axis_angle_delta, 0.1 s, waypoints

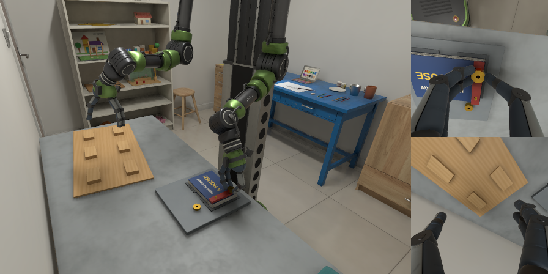R 579 -174 223, 19 5 -98, -47 88 -5, 122, tips 0 -70 146, 12 69 147, -12 69 147. L 391 311 66, 0 -1 -100, 22 98 -1, 17, tips 0 17 145, 12 -16 147, -12 -18 146. Base. Camera 957 701 611, -65 -60 -46, -69 73 2

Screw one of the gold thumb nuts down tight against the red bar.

right position: 0.0 0.0 0.0; rotation: -0.43 -0.60 0.67 0.3; gripper: 12.2; thumb: 0.0 0.1 0.0; index: 0.0 -0.1 0.0; middle: 0.0 -0.1 0.0
left position: 0.1 -0.1 0.0; rotation: 0.01 -0.01 -1.00 33.3; gripper: 0.1; thumb: 0.0 -0.8 -0.2; index: 0.0 0.6 -0.2; middle: 0.0 0.5 -0.2
base: 0.0 0.0 0.0
